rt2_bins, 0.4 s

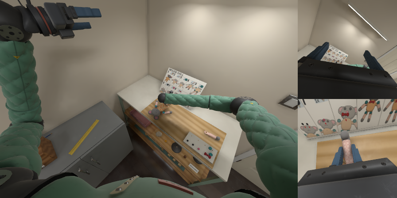R 858 -147 864, 56 -39 -73, -56 -83 0, 26. L 580 249 1557, 76 -64 -7, -57 -73 37, 110. Base. Camera 146 10 1618, 69 5 -72, 7 -100 0

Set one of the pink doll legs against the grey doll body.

0 134 132 126 128 128 121 254 127 127 128 128 128 128 0 128 128 128
